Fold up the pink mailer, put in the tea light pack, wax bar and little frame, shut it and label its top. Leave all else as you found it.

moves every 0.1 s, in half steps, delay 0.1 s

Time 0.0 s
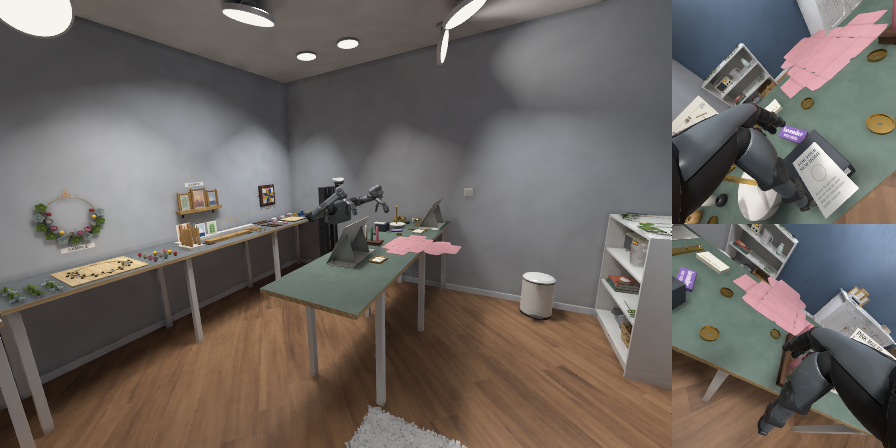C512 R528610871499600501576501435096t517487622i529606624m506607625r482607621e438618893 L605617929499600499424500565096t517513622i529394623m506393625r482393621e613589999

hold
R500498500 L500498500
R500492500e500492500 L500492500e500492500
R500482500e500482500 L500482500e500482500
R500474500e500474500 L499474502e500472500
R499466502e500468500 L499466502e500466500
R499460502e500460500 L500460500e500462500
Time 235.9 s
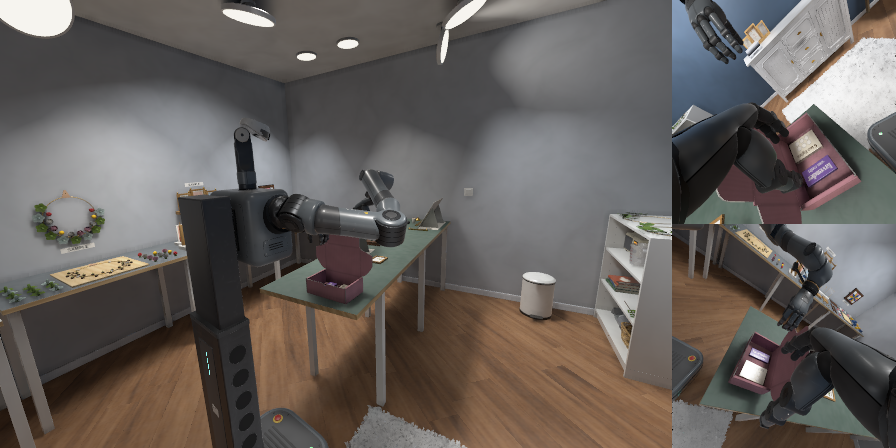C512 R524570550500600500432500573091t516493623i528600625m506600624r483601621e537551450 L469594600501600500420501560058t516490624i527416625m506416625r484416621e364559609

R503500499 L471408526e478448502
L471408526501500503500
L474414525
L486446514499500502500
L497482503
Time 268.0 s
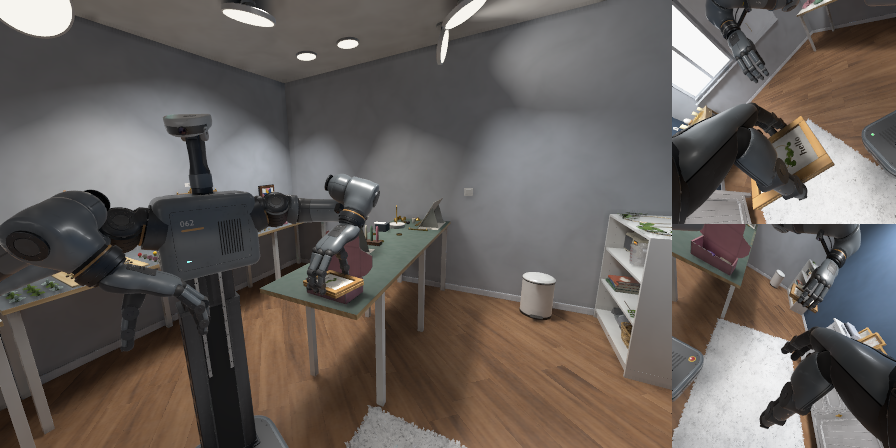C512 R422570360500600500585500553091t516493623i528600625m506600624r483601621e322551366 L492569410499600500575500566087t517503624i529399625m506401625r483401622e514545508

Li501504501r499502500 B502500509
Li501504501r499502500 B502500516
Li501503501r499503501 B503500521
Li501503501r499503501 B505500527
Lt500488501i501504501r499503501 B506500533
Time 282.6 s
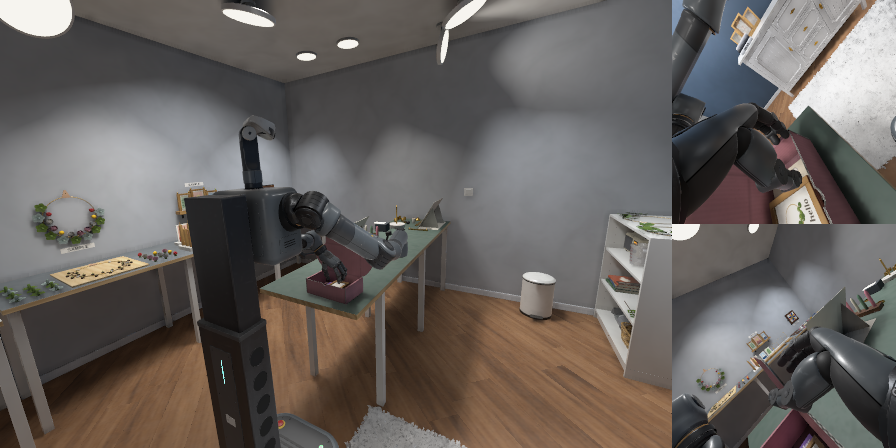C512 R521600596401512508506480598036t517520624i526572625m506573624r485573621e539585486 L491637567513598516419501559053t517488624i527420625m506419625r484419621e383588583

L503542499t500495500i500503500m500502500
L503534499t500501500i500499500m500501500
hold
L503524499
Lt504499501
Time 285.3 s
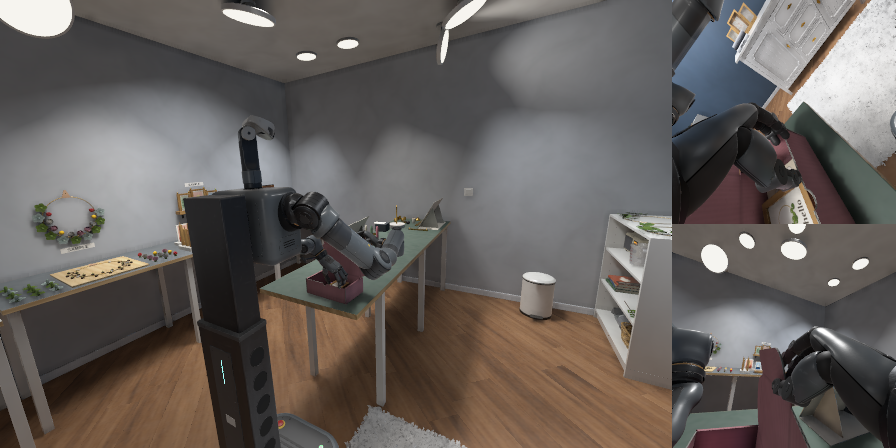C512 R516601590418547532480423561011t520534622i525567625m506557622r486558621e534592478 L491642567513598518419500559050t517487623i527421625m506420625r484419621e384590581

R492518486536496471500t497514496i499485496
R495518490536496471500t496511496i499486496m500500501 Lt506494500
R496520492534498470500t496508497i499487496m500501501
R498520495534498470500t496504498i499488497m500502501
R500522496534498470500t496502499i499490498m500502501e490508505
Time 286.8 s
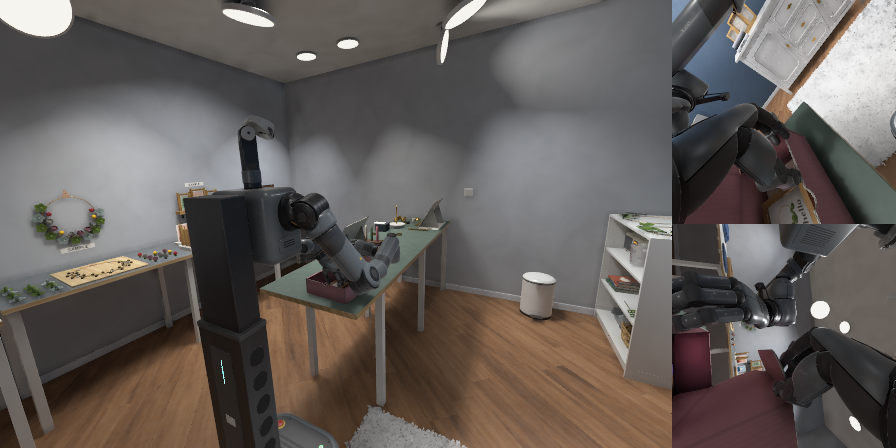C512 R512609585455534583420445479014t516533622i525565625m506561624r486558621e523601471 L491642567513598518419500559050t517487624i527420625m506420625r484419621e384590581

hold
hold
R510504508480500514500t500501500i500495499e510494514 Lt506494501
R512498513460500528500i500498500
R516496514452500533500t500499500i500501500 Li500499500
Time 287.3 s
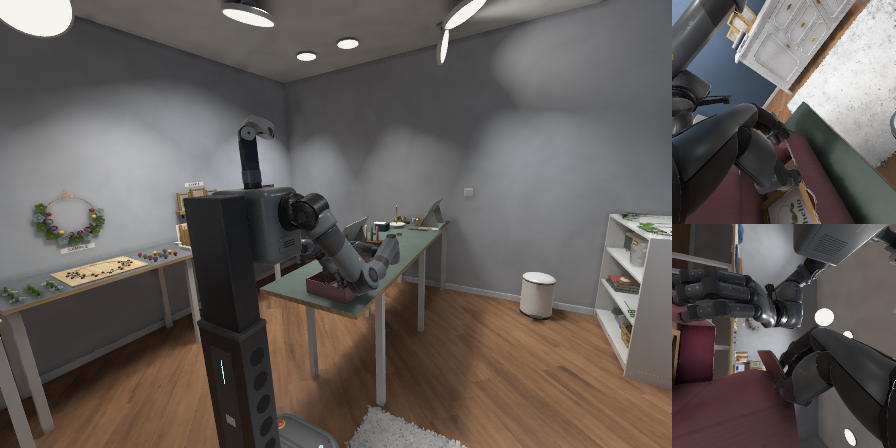C512 R512610585455533583419446478011t517535622i525565625m506559623r486558621e523601471 L491642567513598518419500559050t517487623i527420625m506420625r484419621e384590581

R514496514451500535500i500501500m500502500r500502500
R513494516451500535500t500498500i500502500m500503500r500503500
R513496516452498533500t500497500i500502500m500504500r500503500
R515494516452498533500t500494500i500504499m500506500r499506500
R515496516453500534500t500487501i501510499m500512501r499513500e517484523
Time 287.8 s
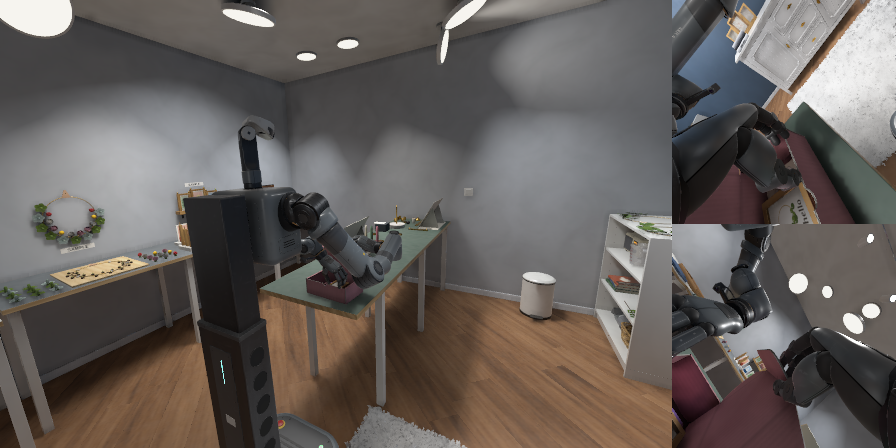C512 R514607587442549565440420507015t517533622i525568625m506562623r486560621e528598475 L491642567513598518419500559050t517487624i527420625m506420625r484419621e384590581

R516496514453502534500t500482501i502516499m500516501r498518500
R523496508453500534500t500479501i502520499m500519501r498520500
R534496500453500534500t500482501i501514500m500517501r499515500
R549500488454500532500t500488500i501506500m500511500r499512500 Li500501500
R567508474458502527500i500500501 Li500501499
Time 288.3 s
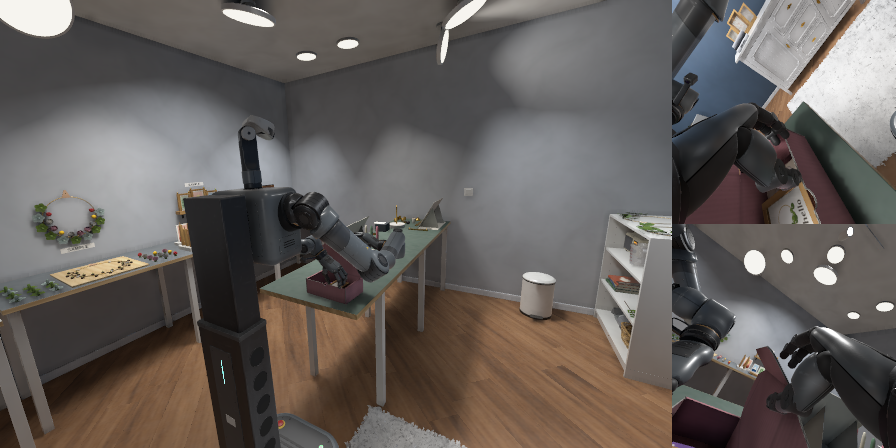C512 R518604588426552542466417544061t517510624i528590624m506585625r484584621e533593479 L491642567513598518419500559050t517487624i527420625m506420625r484419621e384590581

R583518466463508520500e524478487
R585536482466520507500i500499500e522478480 Lt505494501
R579556506464530493500e518482479
R570566524466536483500 Li500500501
R562568533468540478500 Lt505493500
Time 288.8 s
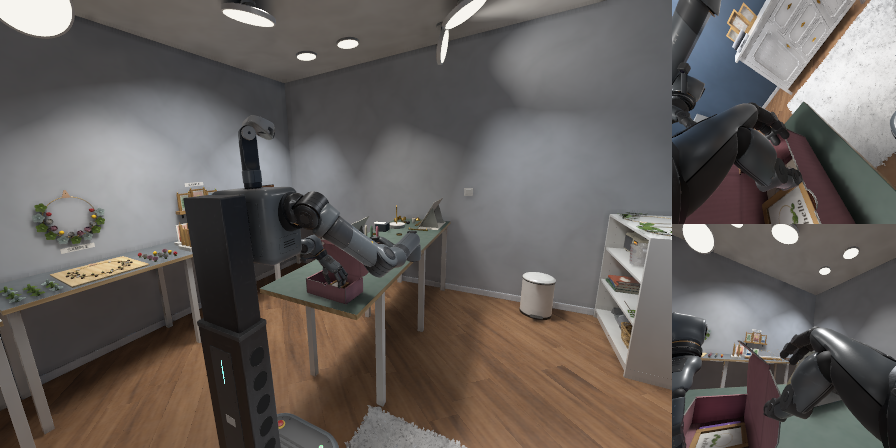C512 R536610583424555534485435574070t517504623i527590625m506590624r484590621e539587475 L491641566513598518419500559050t517487624i527421624m506420625r484419621e384590581

R551570540471540474500
R535568545472536477500
R497550542484522486500 Lt504494499
R462530535495508492500
R453520519499502497500
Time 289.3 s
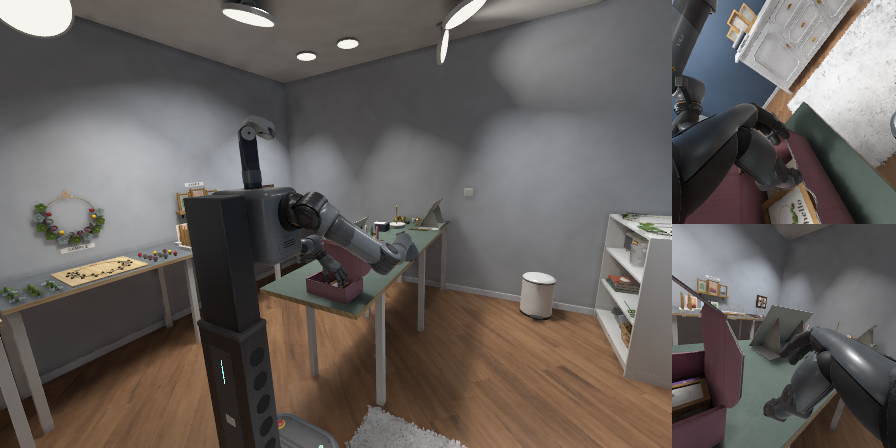C512 R546626593447576537502457590070t517504623i528590625m506590624r484590621e541585473 L491641567513598518419500559050t517487624i527420625m506420625r484419621e384590581

R462514499e506494485 Li500499500
R470512483 Lt504493500
R475514474
R475514474497502501500
R474512478495506502500
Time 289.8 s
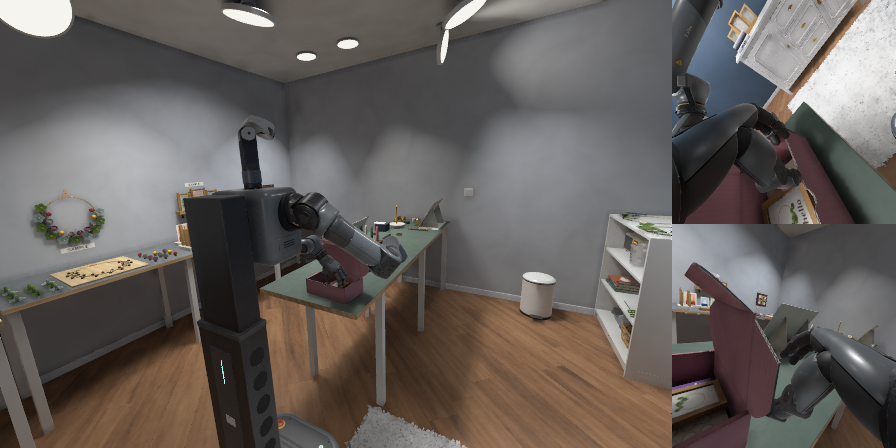C512 R534629591448577538502457590070t516504623i528590625m506590624r484590621e540586467 L491641567513598518419500559050t517487623i527420625m506420625r484419621e384590581

R471508485490510505500
R470504493486516508500e522468491
R466496500486520514500t504499501
R464488506487518517500t505499501e514482509
R480490508494510511500e505496515
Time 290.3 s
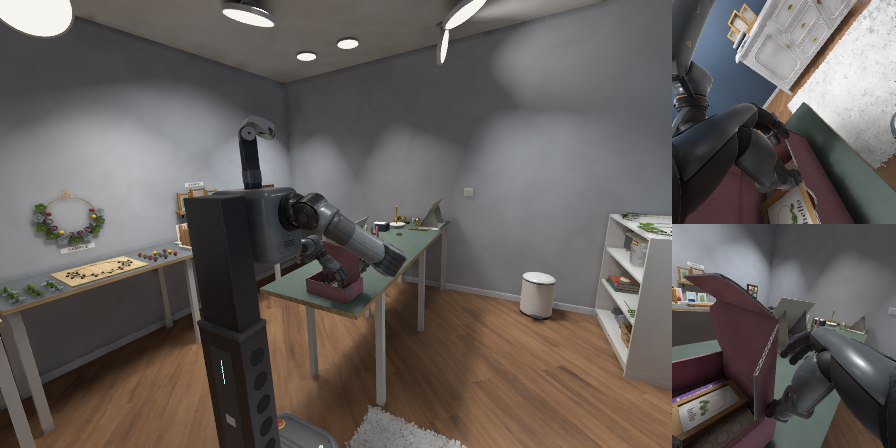C512 R524628588449578537515466593070t514503623i528590625m506590624r484590621e543581459 L491641567513598517419500559050t517487623i527420625m506420625r484419621e384590581

Rt505501500
hold
Rt504502500
hold
Rt502504500i500496500m500497500r500498500 Lt503492500
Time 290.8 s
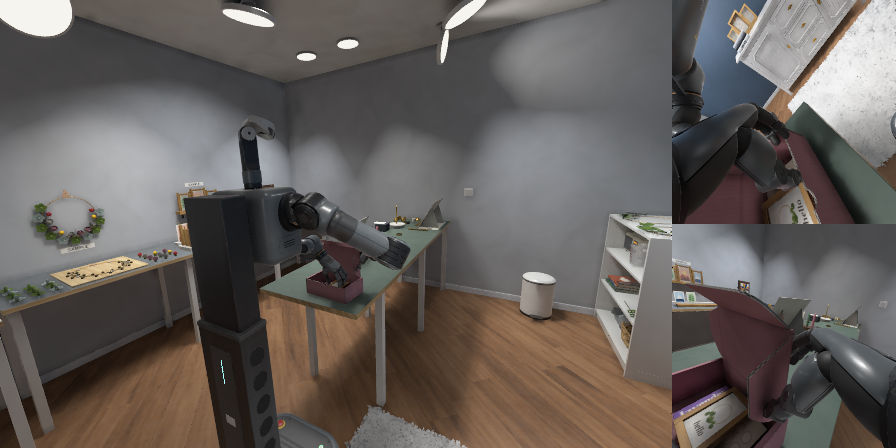C512 R521626589450578538520468593071t517502623i528590625m506590624r484590621e546577459 L491641567513598518419500559050t517487623i527420625m506420625r484419621e384590581

R502508501498502510500t500506500i499494500m500495500r500496500
R497506501499504515500m500495500r500496500
R495506502501504515500t500506500i499494500m500495500r500495500
R497506503501502513500t501506500i499495500m500495500r500495500
R499506504500502513500i499495500m500495500r500495500
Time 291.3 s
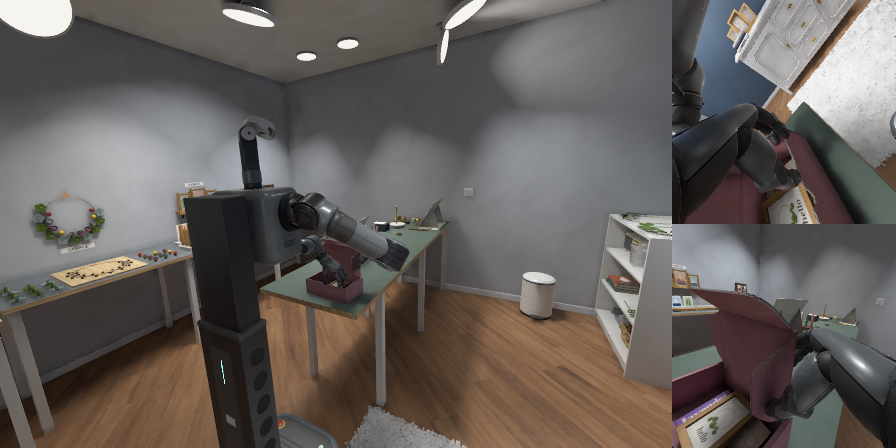C512 R520625589448575540524468592062t515506623i527583625m506585624r484586621e545578458 L491642567513598518419500559050t516487623i527420625m506420625r484419621e384590581

R499506504499504515500t502506500i500495500m500495500r500495500 Lt505493500
R499506504499504515500t502501500i500495500m500495500r500495500
R500506504500502513500i500495500m500495500r500495500
R502506505500502511500i500495500m500495500r500495500
R502508507500504511500i500495500m500495500r500495500
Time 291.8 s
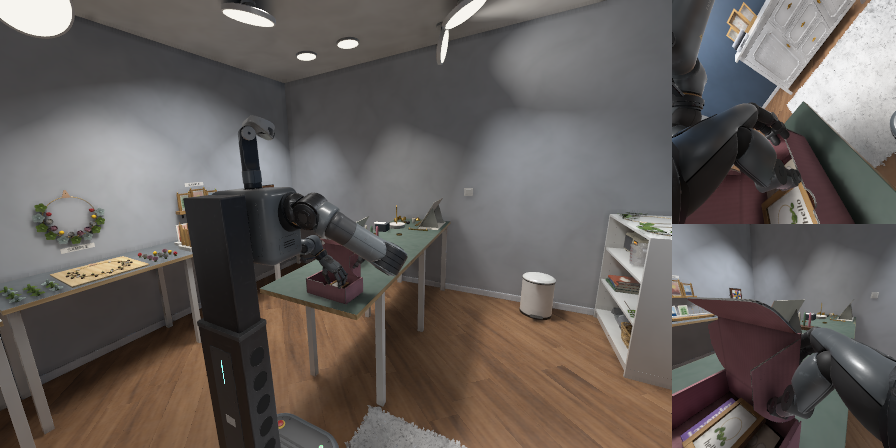C512 R518624590444571542529470591052t515508623i526576625m506577624r485578621e543581458 L491642567513598518419500559050t516486623i527420625m506420625r484419621e384590581

R502508507498504512500i500495500m500495500r500495500
R502508505498502512500i500495500m500495500r500494500
R504508506498502510500i500501500m500495500r500494500 Lt505493501
R504508508498504510500m500495500r501494500
R504510508498504510500m500495500r501494500
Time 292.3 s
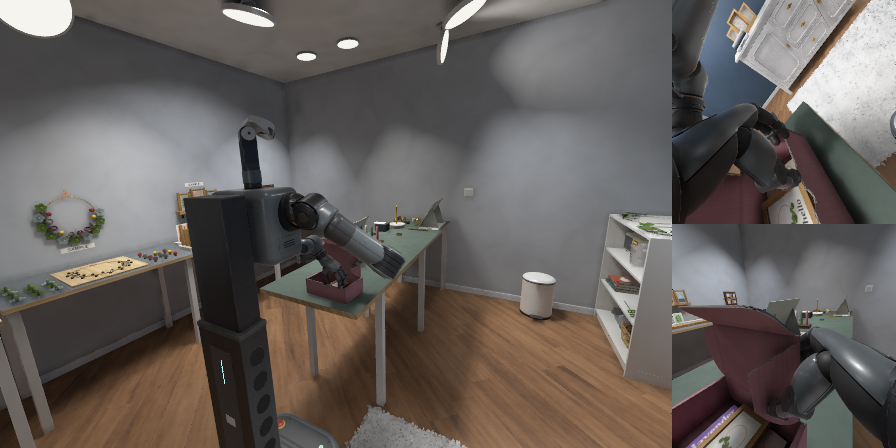C512 R517624592441567544535472589046t514507623i526570625m506569624r485570621e541584458 L491642567513598518419500559050t516487624i527420625m506420625r484419621e384590581

R504510506498502510500m500495500r501494500
R506510507498502510500m500495500r501494500
R508510507498504510500m500495500r501494500 Lt505493500
R508512507498504510500m500495500r501494500 Lt505493499
R508512507498504510500m500495500r501494500
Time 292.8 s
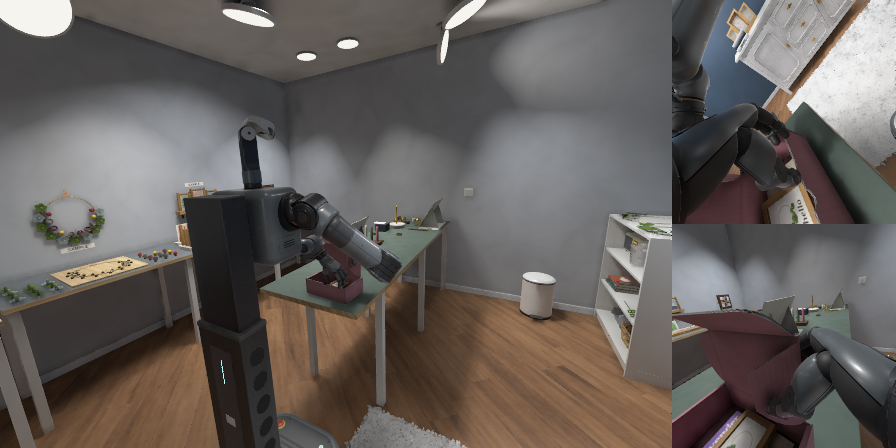C512 R517624594438563546542477588043t515507623i526572625m506561625r486560621e538587459 L491641567513598518419500559050t516486624i527420625m506420625r484419621e384590581

R508512507499502508500m500495500r501494499 Lt506493499
R508512507497502508500m500495500r500495499
R506510507497504509500m500495500
R507512505497504509500t502513500i500496499m500499499r500505500
R509512505495504507500
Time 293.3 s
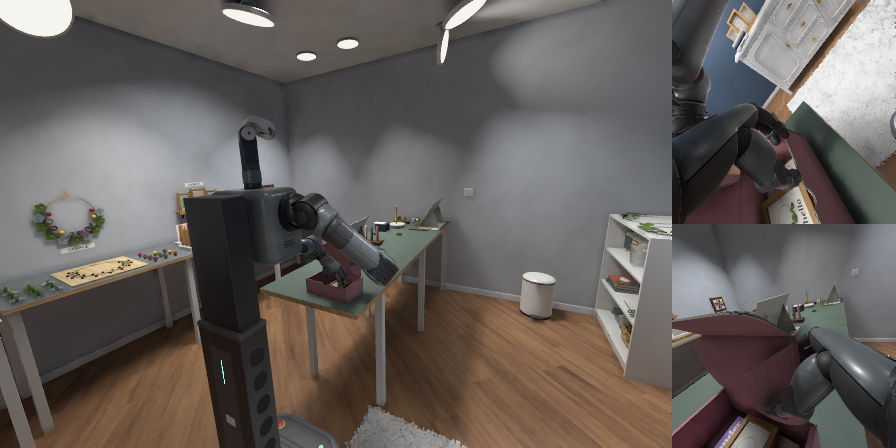C512 R517624595435559548547482586040t515507623i526572625m506554625r487552621e536590460 L491642567513598518419500559050t517486623i527420625m506420625r484419621e384590581

R509510505496504505500t502513500i500495500m500499499r500504500
R507510505t501509500i500496500m500495499r500499500
R508508503499500502500t500509499i500495499m500493498
R506508500t500510499i500495499m500492498r500497500
Rt500510499i500495500m500492498r500497500 Lt505494501
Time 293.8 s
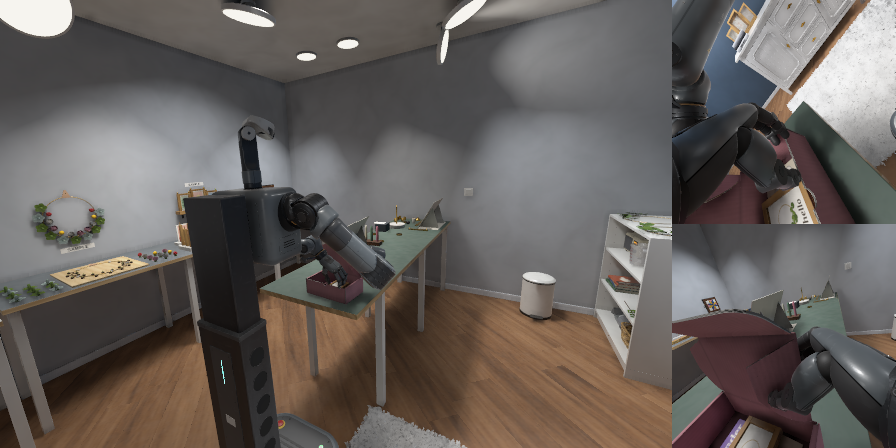C512 R518625596435558549551485585025t517518623i525565624m506553624r487556621e534592461 L491642567513598518419500559050t517486623i527420625m506420625r484419621e384590581

Rt500510499i500495500r500497500
Rt500511498i500495499m500492497r500497500
Rt501512498i500494499m500492497r500496500
R505510498t501512498i500495499m500492497r500496500
Rt501511498i500495499r500496500
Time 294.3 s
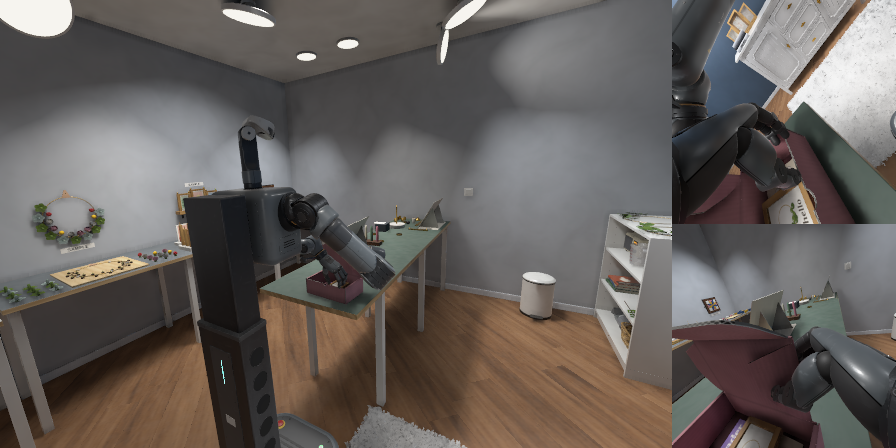C512 R518624596435558549551485585010t516526623i524557623m506547624r487551621e534592460 L491641567513598518419500559050t517486624i527420625m506420625r484419621e384590581

R507508498499498502500t500511498i500495499m500493497 Lt505494500
Rt501512497i500495499m500492496
Rt501513496i500496499m500491495
R507508498501496498500t500507499i500499500m500496498
R506508496504494495500t500499500i500501500m500501500 Lt505494499
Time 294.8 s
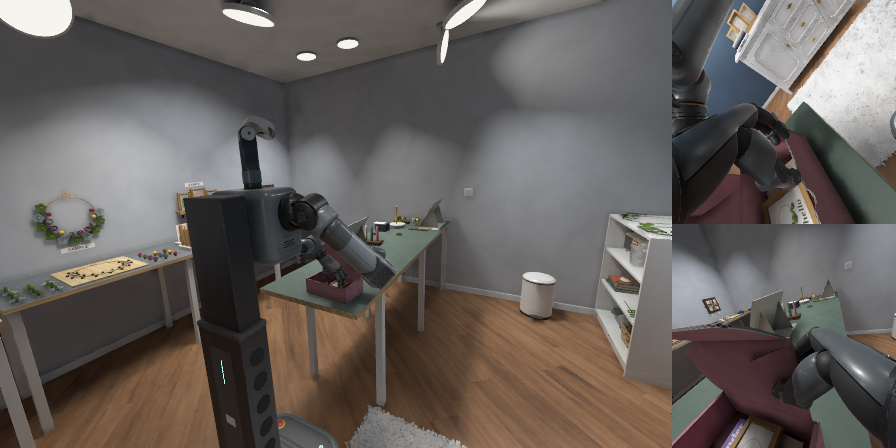C512 R518624596435558549551486585004t516529623i524551622m506547625r487547621e534592460 L491641567513598518419500559050t517486624i527420625m506420625r484419621e384590581

R504506495505492493500i500502500r500502500
R505504493505492491500t500498500i500503500m500502500r500503500
R505504493503492491500t500498500i500503500r500503500
R505504493503492491500t500498500i500503500m500502499r500503500 Lt505494500
R505502493503492491500t500493500i501511501m500508498r499511500
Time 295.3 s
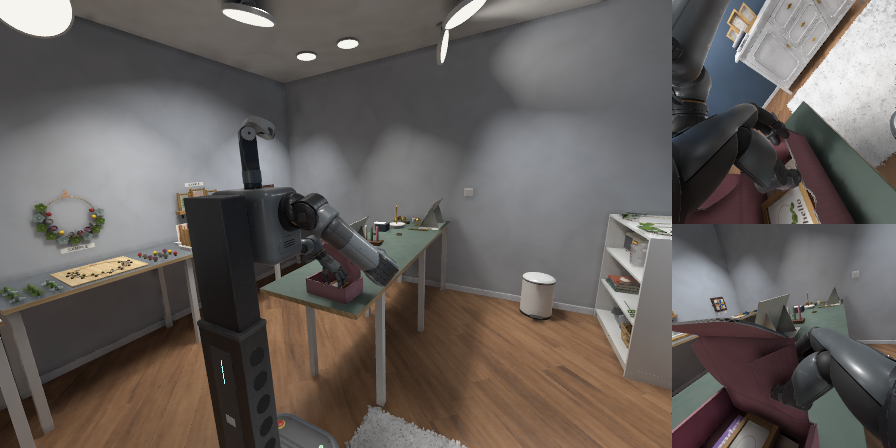C512 R517624594437561548545479587012t516525623i524556623m506551626r487550621e537589459 L491642567513598518419500559050t517486623i527420625m506420625r484419621e384590581

R505502491503492491500t500487499i502520501m500524498r498522500
R505504491502490490500t501481499i502527501m500529498r498524501 Lt505494501
R505506491501490492500t501483499i501515501m500518500
R507504492501492492500t501487499i500504500m500509500r499511500
R509504493502492490500i500498500m500501501
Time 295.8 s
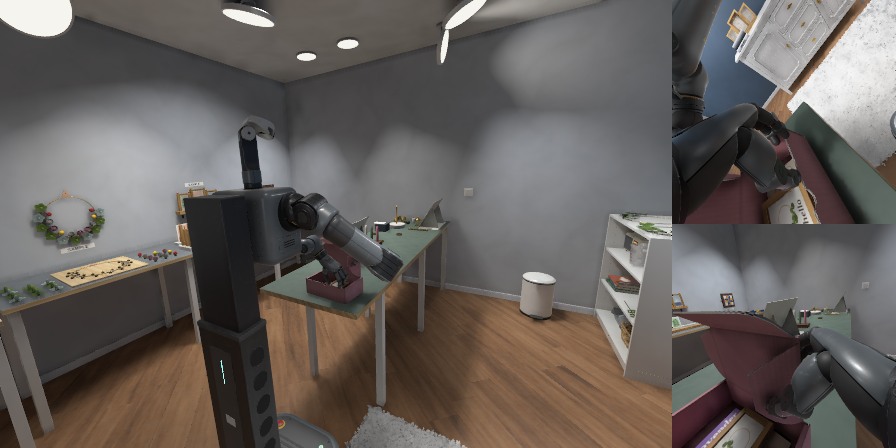C512 R517623592440566545537473589058t517506623i527582624m506579624r485575622e540585458 L491642567513598518419500559050t517487624i527420625m506420625r484419621e384590581

R509506493502492490500t501498500
R509506493501490492500t500505501
R523506483t500508501 L500510500
R547508466498498506500 L498484499
R565512451499496504500t500505501e506482483 L490466509495502496500i500501500
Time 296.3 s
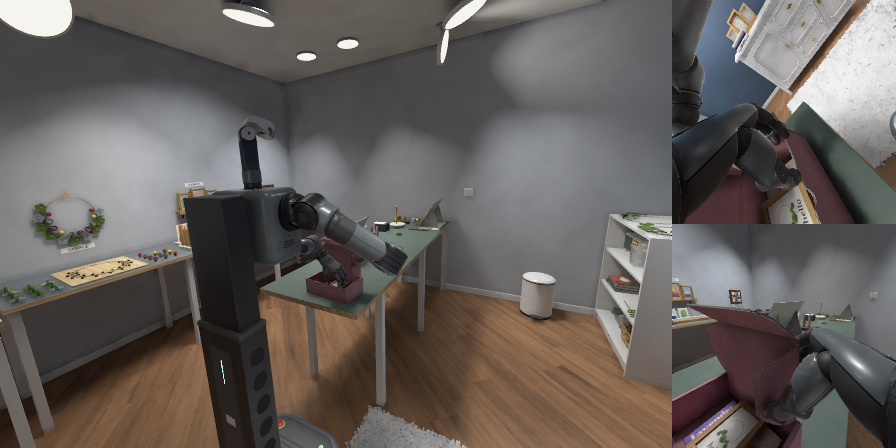C512 R519623589444571543530469590060t517504623i527580624m506580625r484580621e544579456 L491641567513598518419500559049t517485624i527420625m506420625r484419621e384590581

R568512448500490494500t500504500e498494482 L476464525493502495500t499502500
R545514446503482491500t500504500e493504485 L455476541489502494500t496505500
R514516445509468482500t500504500e493506489 L439484556486502493500
R493514450513458471500t500504500 L430490568484502492500
R477514453515454469500 L429494572483502494500
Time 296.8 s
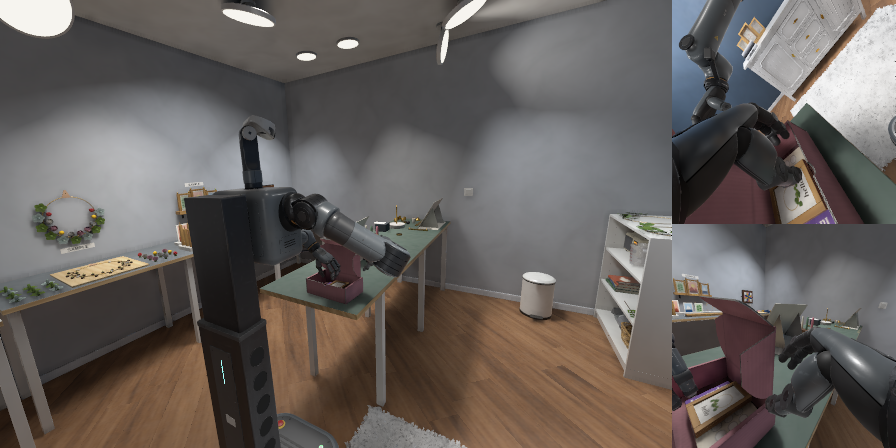C512 R528623576445574538514463592053t517511623i527580624m506580625r484581621e542578448 L481633575517598510420508560048t518485624i527420625m506420625r484419621e372581585

R470512455516452468500 L427494571483502494500
R467514456517452466500 L427494571485502494500
R463514456515452465500 L427496571485500494500
R459514460514452467500 L427496571483502494500
R450516469513454464500e520482516 L427496571483502494500
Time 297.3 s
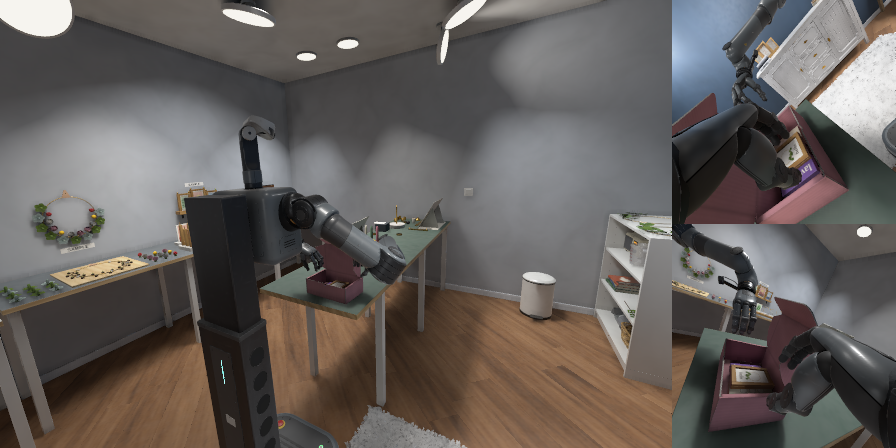C512 R519626564454584529463452580050t517513623i527580624m506580625r484581621e539581445 L461630595525597495422523559049t518486624i527420625m506420625r484419621e355569585

R436518483510456461500 L430496574481500493500
R425518500506466462500 L437496579479496492500
R420516522502478467500 L446496584477490494500
R418514538498490470500 L467496590472482496500
R421512548496498475500 L499496591468472499500
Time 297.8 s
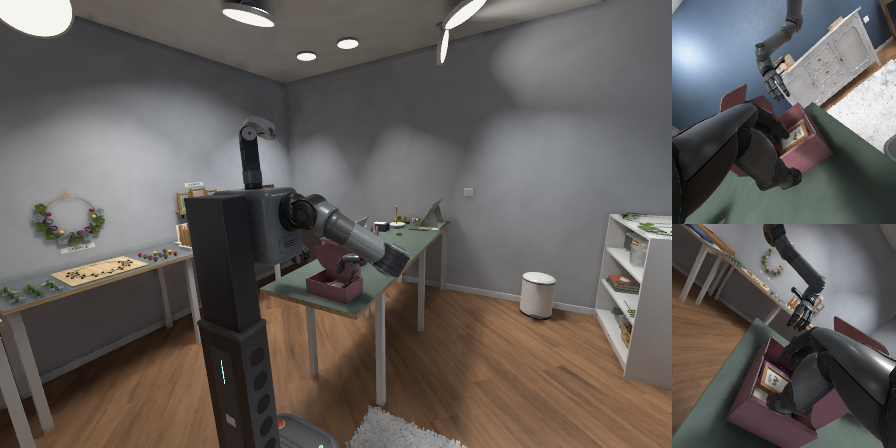C512 R501630561476594523425466557050t517514623i527580624m506580625r484581621e543578449 L443628617533592479423539551049t518486624i527420625m506420625r484419621e351568583

R423512553498502478500 L528498585468462501500
R423512553498502478500 L554500573467458503500
R423514553498502478500e444572612 L566500563468456505500e560508522
R423516553498502478500e432570616 L570500560469456508500e558500521
R432520545497502480500 L570498560470456506500e559500519
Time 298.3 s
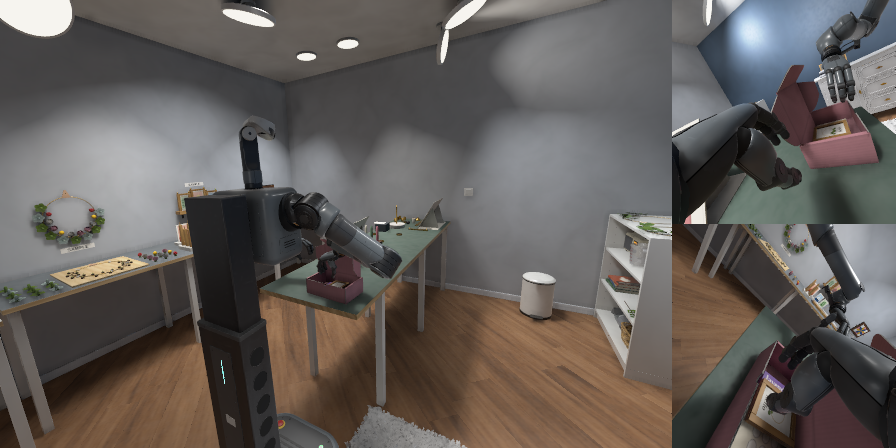C512 R479633576498598520419486558050t517514623i527580624m506580625r484581621e539588468 L451626638543583465413549509049t518486624i527420625m506420625r484419621e366573589

R449522535497502484500 L570500558470456506500
R469528521500502489500 L556500544479464505500
R486536510 L532500518490482503500
R497542501501500498500
R503544499
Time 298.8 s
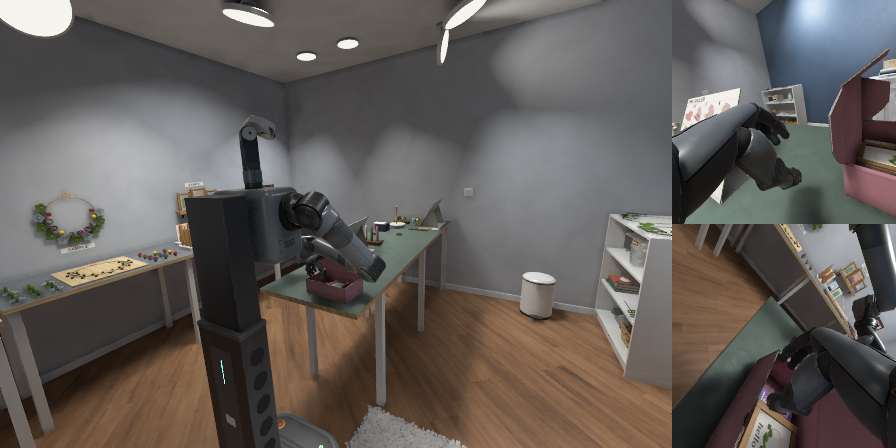C512 R467639584511598518419498559050t517514623i527580624m506580625r484581621e529595481 L465625652552576461415543471049t518486624i527420625m506420625r484419621e378573592

R503536499 L500500496501500503500
R508532496i500502501
hold
R510530495i500505502
hold
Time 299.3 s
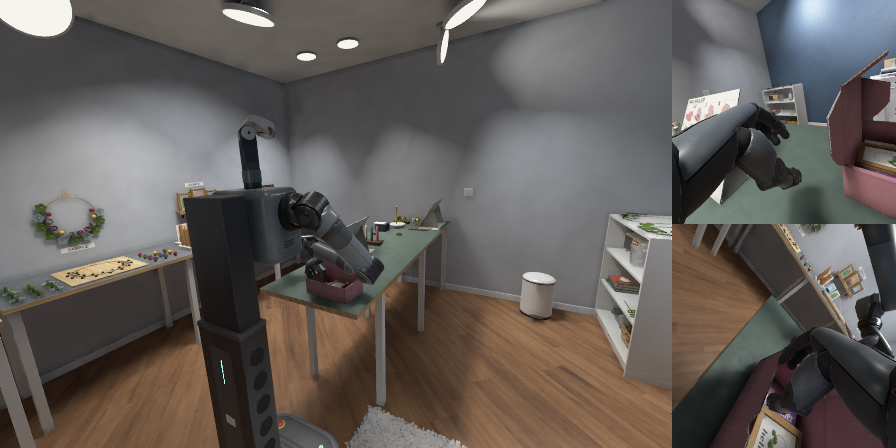C512 R466642585509597520419495559048t517514623i526576623m506580625r484581621e528596481 L465624651552577462415543471049t518486624i527420625m506420625r484419621e378573592

Ri501507502
Ri501508502
L503504503
Ri501509502
Ri501510501
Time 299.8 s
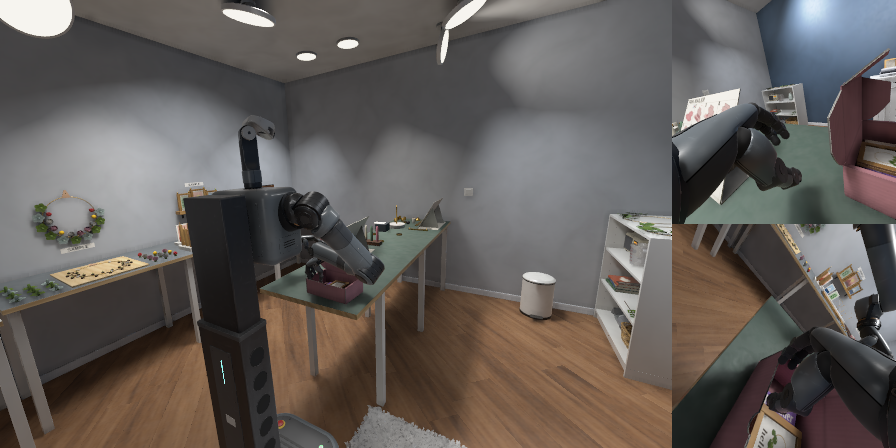C512 R466642585509597521419495559048t517514623i526576624m506580625r484581621e528596481 L465625651552577462415543471049t518486624i527420625m506420625r484419621e378573592

hold
Ri501511501
Ri501511501 L505504498t499503500i500497500m500497500r500498500
Ri501512501 L530508477500498500500t499509500i501492500m500492500r499493500
L556512457500496500500t499510500i501490500m500490500r499491500
Ri501513501 L560512452m500493500
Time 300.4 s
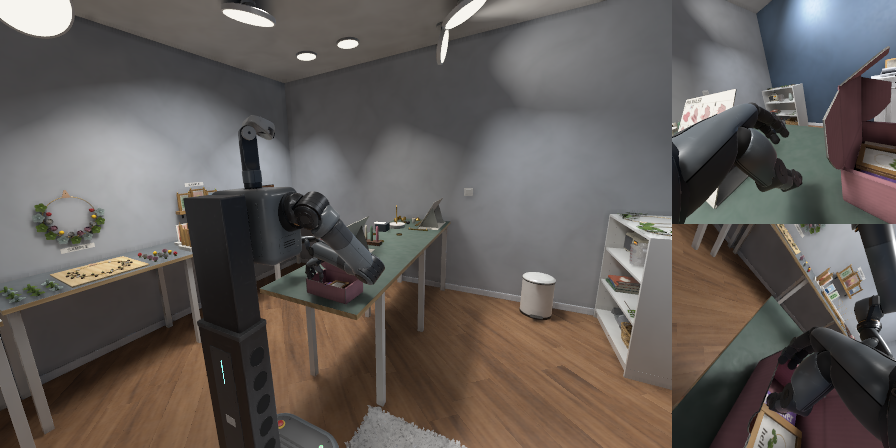C512 R466642585509597521419495558048t517514623i526577625m506580625r484581621e529596481 L469625648552576462415543470060t517491624i527415625m506415625r484415621e378573592

L546512455e488506493
Ri501514500 L526510458
L507510462
L494512464
Ri501514500 L488510464
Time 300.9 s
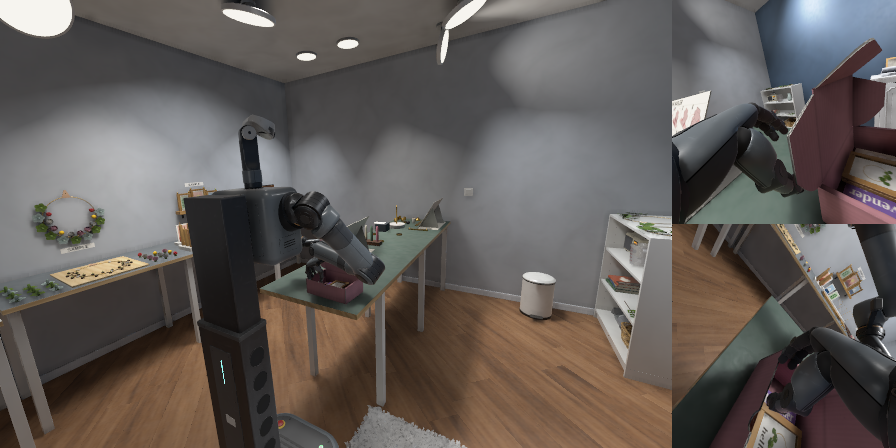C512 R466642584509597521419495558049t517514623i526578624m506580625r484581621e529596481 L477627635552577463415543469070t516496624i527410625m506410625r484410621e374575590

L488510462497498501500t502500499
Ri501515500 L492508459494494504500t503501499
L503504458491490507500
Ri501516501 L513498460488486509500t504503500e458472497
L523490461486482510500e466460507
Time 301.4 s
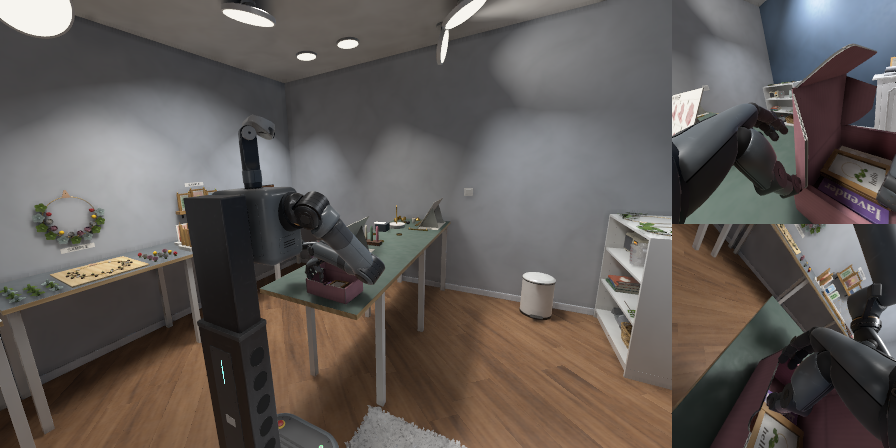C512 R466642584509597520419495558049t517514623i526578624m506580625r484581621e529596481 L475628625552577463416539463069t515495623i527410625m506410625r484410621e364573587

L529484466486482508500e475456510
Ri502517500 L523490479492488505500t504501501
hold
L509502499
L509504499497500501500t503499500
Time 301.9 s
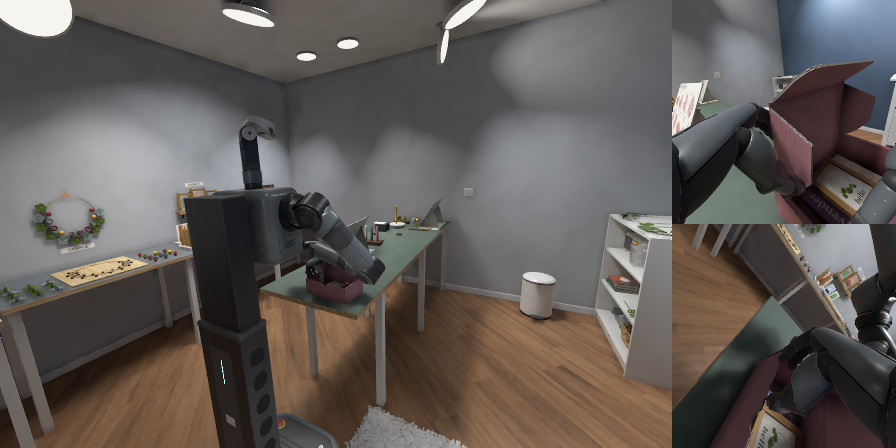C512 R466642584509597521419495558050t517514623i527581625m506580625r484581621e529596481 L477625619552577463418533452072t517498624i527410625m506410625r484410621e362562592

hold
Ri501513499
Lt502499500
L507502498t500497500i500502500m500503500r500503500
Ri501512500 L510500495496498499500t499494500i500504500m500505500r500505500
L514500492492496497500i500504500m500505500r500505500
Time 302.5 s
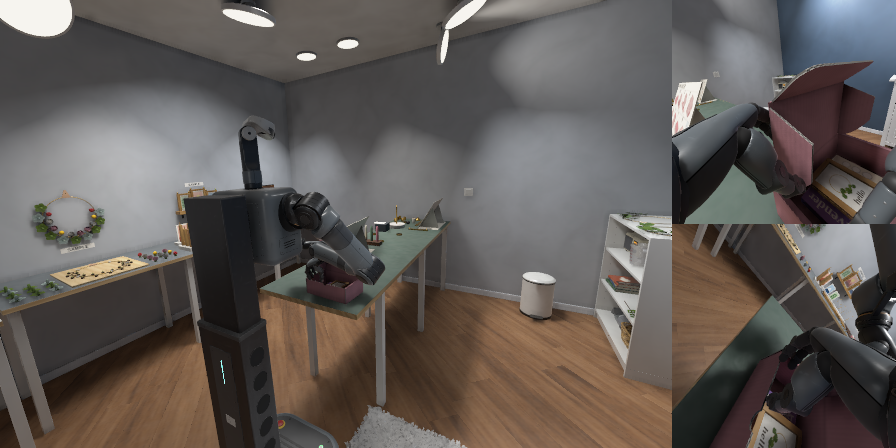C512 R466642584509597521419495558051t517514623i527581624m506580625r484581621e529596481 L478625619552576462418533453070t518497623i527410625m506411625r484411621e362562592

Ri501512501 L514500490492494499500t500494500i500499500m500505500r500505500
L515498488492494499500t501494500i500498500m500505500r500505500
Ri501511501 L516498491492494497500m500505500r500505500
L516500491492496497500t502494500m500505500r500505500
Ri501511500 L518500492492496497500t502499500m500505500r500505500
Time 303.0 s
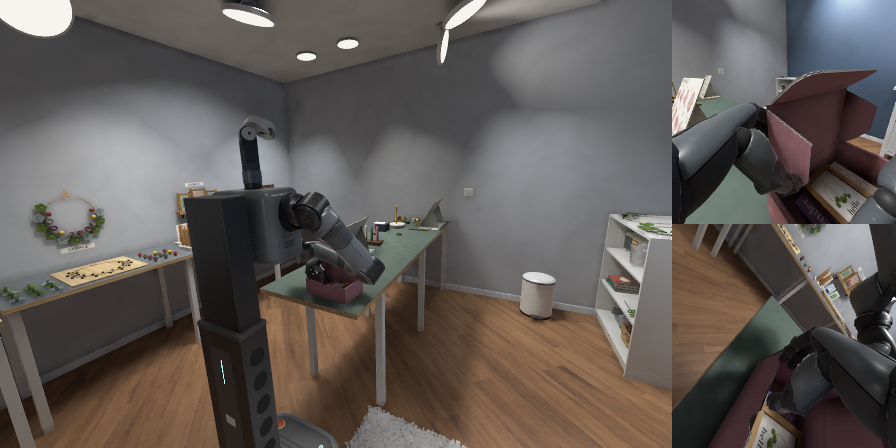C512 R466642584509597521419495558050t517514623i527581625m506580625r484581621e529596481 L479624617556572460421532447061t515493623i527411625m506419625r484419621e362563592

Ri501511500 L517500494492494499500m500505500r500505500
Ri501511500 L517500495492494499500m500505500r500505500
L517500495492496499500m500505500r500505500
Ri501510500 L516500497492494499500m500505500r500505500
L515500499492494499500m500505500r500505500
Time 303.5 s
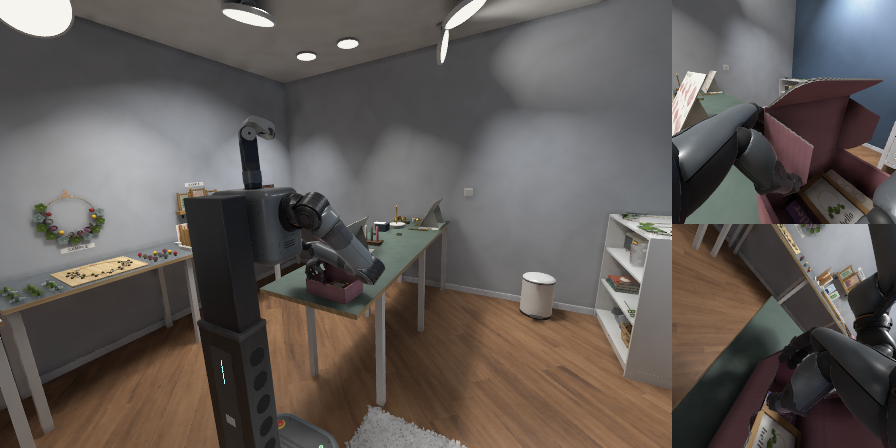C512 R466642584509597521419495558050t517514623i527581625m506580625r484581621e529596481 L481623616559568457424530442057t515493623i527411625m506427625r485426621e363563592

L515500499492494499500m500505500r500505500
L516500497492496499500t502490500i500504500m500502499r500496500
Ri501509500 L518500498491496501500m500500499
L517502500491494501500t502489500i500504500m500501499r500496500
Ri501509501 L515502499492494499500t501491500i500504500m500504500r500501500
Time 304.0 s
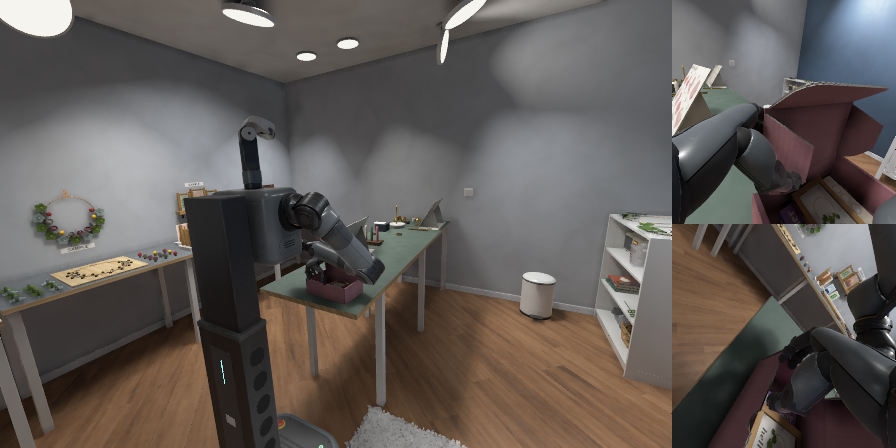C512 R466642584509597521419495558050t517514623i527581625m506580625r484581621e529597481 L483623616562564455427526437050t516489623i527414625m506430624r485427621e364563592

L515502499492496499500i500504500m500505500
L515504501491496501500t500493500i500504500m500506500r500503500
L515504501491494501500t500491499i500505500m500507499r500503500
Ri501509500 L515504499491494501500t500490499i500505500m500507499r500504500
L517504500491496501500t500489498i500506499m500507498r500504500
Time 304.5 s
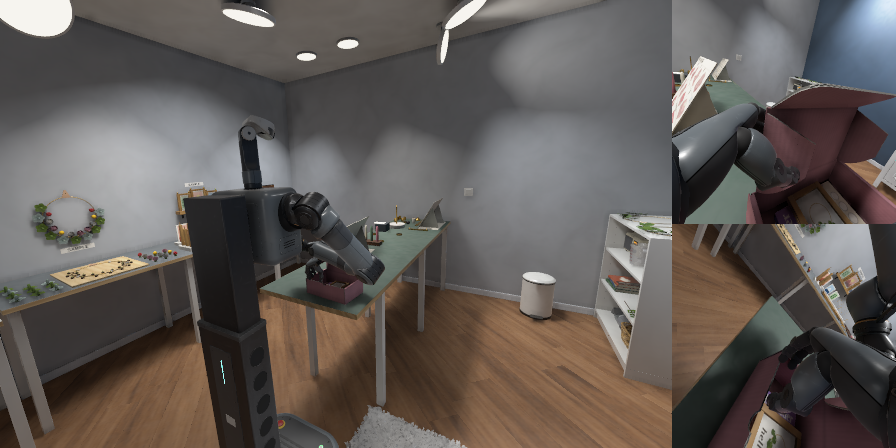C512 R466642584509597521419495558050t517514623i527581625m506580625r484581621e529597481 L484623617565560454431522432038t516482623i527420625m506434625r485430621e365563593

Ri501508500 L516504502491496501500t501489498i500506499m500507498r500504500
L515504501492494504500t501489498i500506499m500507498r500504500
L513504500492494504500t501490499i500505500m500507499r500503500
L515504499492496504500t500490498i500505499m500508498r500503500
L513504499t500490498i500505499m500508498r500503500
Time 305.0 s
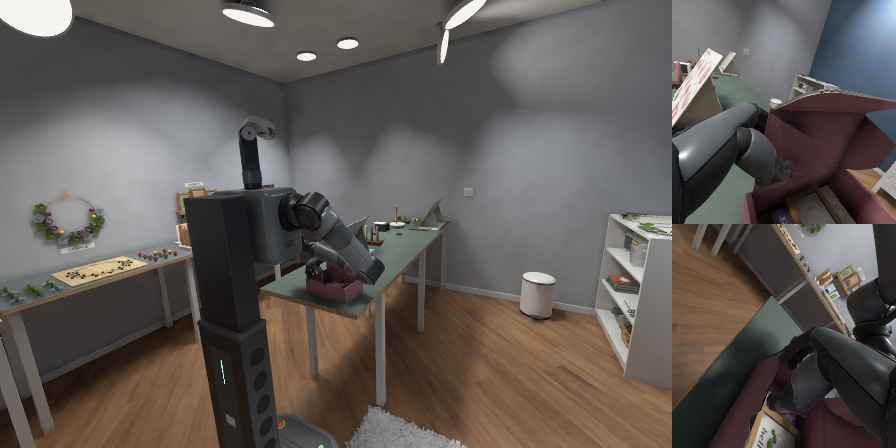C512 R466642584509597521419495558050t517514623i527581625m506580625r484581621e529597481 L486623618567558453434517427021t516472622i526429624m506441624r486436621e368560595

Ri501507501 L510502497497498501500t500489497i500505499m500508498r500504500
Li500504500m500508499
L510502495t501490498i500504500m500508498r500503500
Lt501491498i500504500m500508497
Ri501507500 Lt501488497i500506499m500510496r500504500
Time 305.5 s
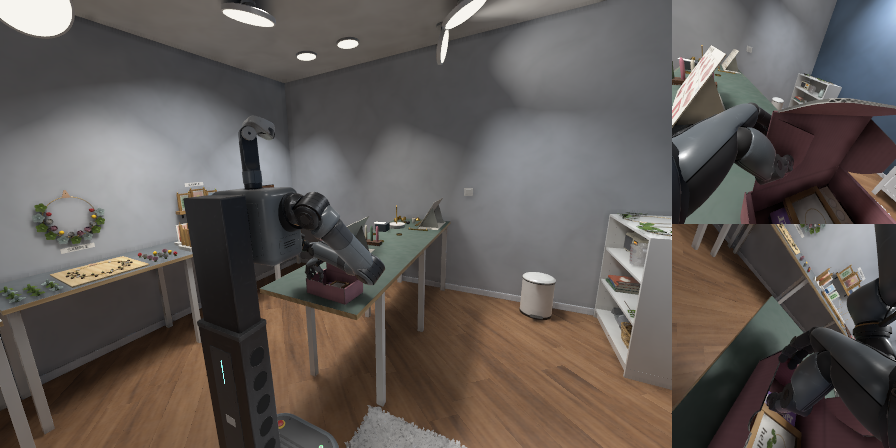C512 R466642584509597521419495558050t517514623i527581625m506580625r484581621e529597481 L486623618567557453435515426007t516465621i525436623m506446624r486440621e368559595

Lt501487496i500506499m500512496r500504500
Ri501507500 Lt501486495i500505498m500513495r500504500
Lt502483494i500505498m500515493r500503500
Ri501506501 Lt502481493i500506498m500516492
Lr500502500
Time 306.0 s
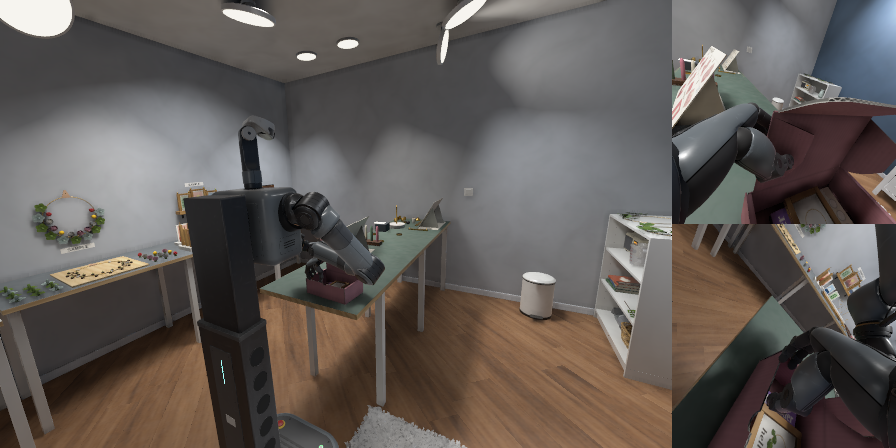C512 R466642584509597521419495558050t517514623i527581624m506580625r484581621e529597481 L486623618567557453435515426003t516464622i525442622m506446625r487446621e368559595

Lt502479492i500506498m500517492
Rt500504500i500499501m500496500r500496500 L511504493498502499500t501486495i500504499m500511495
Rt500505500i500496500m500495500r500495500 L512504491503506499500t500497499i500501500m500503499r500499500
Ri500495500m500495500r500495500 L510502491506508500500t500501500i500499500m500499500r500498500
Rt499504500i500495500m500495500r500495500 L508502490506508500500t500501500i500498500m500498500r500497500
Rt499504500m500495500r500495500 L506500489508508501500t500502500i500498500r500497500
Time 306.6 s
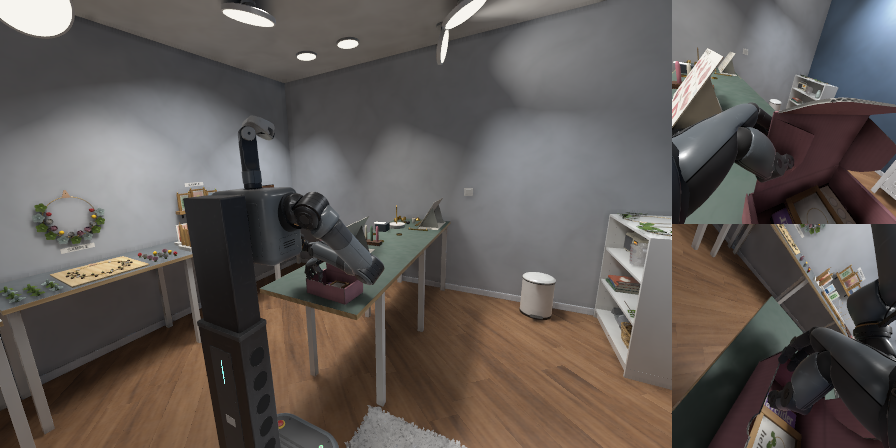C512 R465642585509597521419495558042t517518623i526578624m506575625r485576621e528597481 L485623618566558452433518428005t516465622i525441622m506445626r487446621e367562594

Ri500496500m500495500r500495500 L506500489511508500500t500502500i500498500m500498499r500497500
Rt500504500m500495500r500495500 L505500491510508502500t500507500i501492501m500492499r499491500
Rt500504500m500495500r500495500 L503498491510506502500t500514500i502482501m500483499r499484500
Rt500504500m500495500r500495500 L503498491510506502500t500522500i502474501m500479498r498480500
Rt500504500i500501501m500495500r500495500 L505498493510506502500t501527499i503472499m500482499r498479500
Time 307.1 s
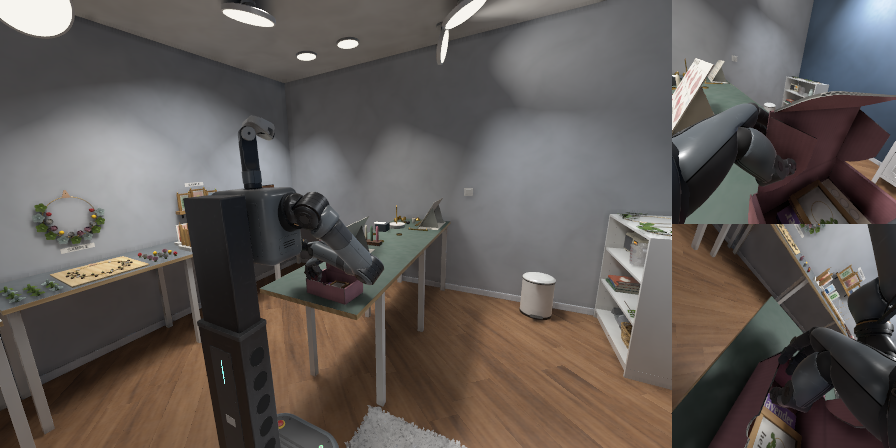C512 R465642585509597521419495558033t517523623i526577624m506568625r486568621e528597481 L484623616563562453428525435024t516474623i526430624m506435625r486436621e365564592

Rt500504500m500495500r500495500 L504498495509506503500t501529497i502481500m500481499r499485501e471514481
Rt500504500m500495500r500494500 L502500494509506503500t501529496i501487501m500482501r498482500
Rt500504500m500495500r500494500 L501500496511508504500t500513500i501492501m500482500r499484499
Rt500504500i500500501m500495500r501494500 L501500498511506504500t500500502r499486499
R509526493495500496500t500504500m500495500r501494500 L499500502503502503500i500497499
